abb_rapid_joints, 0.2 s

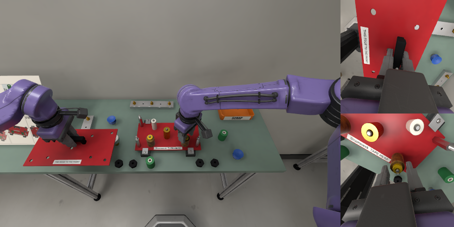R joints 108 28 65 108 -55 -83 53, 443 -62 95, -1 0 -100, 71 -70 0, 39. L joints 139 85 43 127 59 108 -84, 391 340 152, 0 0 -100, 100 1 0, 20. Torso joints 787. Base. Head 0 52. Camera 127 1 637, 62 0 -78, 0 -100 0
T_ROB_R: MoveAbsJ [107.8,28.0,64.9,107.6,-55.1,-83.2,52.8], vmax, fine, tool0;
T_ROB_R: g_MoveTo 39.0;
T_ROB_L: MoveAbsJ [139.1,84.8,42.9,127.0,59.4,108.4,-84.0], vmax, fine, tool0;
T_ROB_L: g_MoveTo 20.2;
Set_torso [787.4];
Set_base [0.0,0.0,0.0];
Set_head [0.0,51.6];

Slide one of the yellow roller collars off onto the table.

T_ROB_R: MoveAbsJ [107.4,28.3,64.9,108.1,-56.4,-82.5,53.0], vmax, fine, tool0;
T_ROB_L: MoveAbsJ [139.3,84.8,43.0,127.0,59.4,108.8,-84.2], vmax, fine, tool0;
T_ROB_L: g_MoveTo 0.4;
Set_head [-0.2,51.6];
